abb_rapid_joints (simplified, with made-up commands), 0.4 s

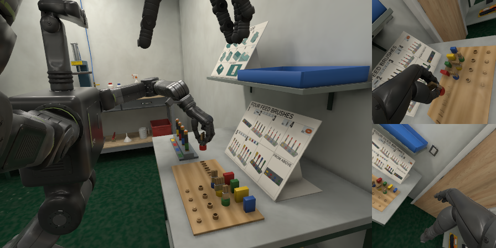R joints 153 72 -85 94 -81 115 -156, 325 -423 497, 1 0 -100, 100 -1 1, 96, tips 15 -12 123, 21 106 124, 4 106 125, -13 107 122, -28 104 102. L joints 101 37 -92 113 71 -61 43, 466 34 167, 0 0 -100, -77 64 0, 6, tips 15 -36 125, 23 -58 126, 6 -57 125, -10 -42 56, -22 -42 51. Torso joints 253. Base. Camera 255 -701 462, 19 94 -28, 97 -22 -7
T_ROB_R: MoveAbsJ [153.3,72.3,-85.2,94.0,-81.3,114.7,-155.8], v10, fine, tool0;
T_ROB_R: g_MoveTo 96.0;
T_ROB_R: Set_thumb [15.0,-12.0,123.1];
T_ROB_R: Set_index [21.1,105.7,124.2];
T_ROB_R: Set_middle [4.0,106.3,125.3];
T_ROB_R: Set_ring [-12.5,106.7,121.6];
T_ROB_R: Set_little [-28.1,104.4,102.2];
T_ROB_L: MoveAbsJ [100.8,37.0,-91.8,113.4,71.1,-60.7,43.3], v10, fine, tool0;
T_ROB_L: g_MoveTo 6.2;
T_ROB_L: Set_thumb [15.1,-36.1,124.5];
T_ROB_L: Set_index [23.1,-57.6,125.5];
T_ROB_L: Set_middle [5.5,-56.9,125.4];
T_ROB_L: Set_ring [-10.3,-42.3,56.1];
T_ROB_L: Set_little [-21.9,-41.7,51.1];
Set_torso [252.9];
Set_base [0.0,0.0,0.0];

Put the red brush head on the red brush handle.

T_ROB_R: MoveAbsJ [153.4,72.2,-85.2,93.8,-81.4,114.8,-155.9], v10, fine, tool0;
T_ROB_L: MoveAbsJ [104.2,49.5,-92.1,121.8,67.8,-69.1,57.3], v300, fine, tool0;
T_ROB_L: g_MoveTo 0.0;
T_ROB_L: Set_thumb [16.9,-51.1,119.5];
T_ROB_L: Set_index [21.9,-50.4,122.9];
T_ROB_L: Set_middle [5.3,-49.3,121.9];
T_ROB_L: Set_ring [-10.5,-42.5,55.9];
T_ROB_L: Set_little [-21.4,-41.7,51.0];
Set_torso [252.0];
